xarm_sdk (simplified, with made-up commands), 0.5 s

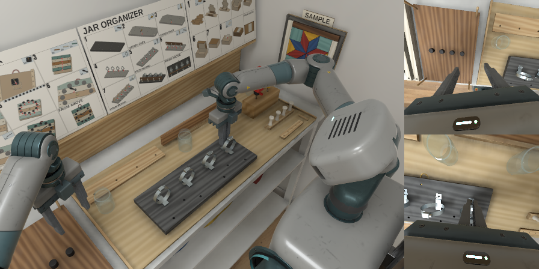R 550 -231 74, 0 0 -100, 0 -100 0, 8. L 564 355 185, 0 0 -100, 26 -97 0, 77. Base. Camera 13 413 887, 52 -51 -68, -70 -71 0
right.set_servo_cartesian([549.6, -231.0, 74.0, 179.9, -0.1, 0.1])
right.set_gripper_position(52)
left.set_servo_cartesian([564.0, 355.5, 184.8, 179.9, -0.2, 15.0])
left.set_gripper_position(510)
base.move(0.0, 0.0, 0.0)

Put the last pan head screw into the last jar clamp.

right.set_servo_cartesian([550.3, -230.4, 59.7, 179.9, -0.2, 0.1])
right.set_gripper_position(0)
left.set_servo_cartesian([564.3, 355.3, 184.8, 180.0, -0.2, 15.0])
